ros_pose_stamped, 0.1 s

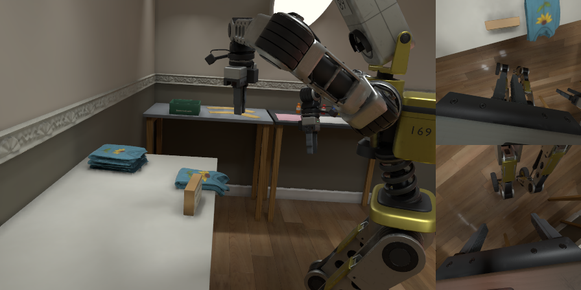R 245 -205 903, -20 20 -96, -2 98 21, 92. L 382 191 1091, -1 -10 -99, -2 -99 10, 12. Base. Camera 9 1096 1255, 42 -87 -27, -89 -45 6
right_pose: {position: {x: 0.2448, y: -0.2052, z: 0.9029}, orientation: {x: 0.019, y: -0.990, z: -0.102, w: 0.098}}
right_gripper: {position: 0.0922}
left_pose: {position: {x: 0.3820, y: 0.1910, z: 1.0908}, orientation: {x: 0.999, y: -0.010, z: -0.002, w: 0.051}}
left_gripper: {position: 0.0118}
base: {forward: 0.0000, left: 0.0000, turn_left: 0.000}

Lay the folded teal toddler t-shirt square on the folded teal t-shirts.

right_pose: {position: {x: 0.2497, y: -0.1650, z: 0.8991}, orientation: {x: 0.033, y: -0.973, z: -0.203, w: 0.102}}
